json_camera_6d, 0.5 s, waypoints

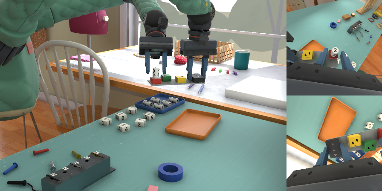R 177 -65 1184, -2 95 30, -97 5 -22, 37. L 41 -84 1140, -1 84 -54, -100 -2 -2, 42. Camera 1193, 2 -95 -30
{"right": {"position": [0.177, -0.065, 1.184], "rotation": [0.226, 0.300, -0.927, -0.974, 0.051, -0.222], "gripper": 0.037}, "left": {"position": [0.041, -0.084, 1.140], "rotation": [0.027, -0.536, -0.844, -1.000, -0.024, -0.016], "gripper": 0.042}}

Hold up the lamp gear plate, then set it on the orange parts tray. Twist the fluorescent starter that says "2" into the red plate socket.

{"right": {"position": [0.177, -0.065, 1.184], "rotation": [0.226, 0.300, -0.927, -0.974, 0.048, -0.222], "gripper": 0.000}, "left": {"position": [0.041, -0.119, 1.163], "rotation": [0.023, -0.536, -0.844, -1.000, -0.025, -0.012], "gripper": 0.042}}
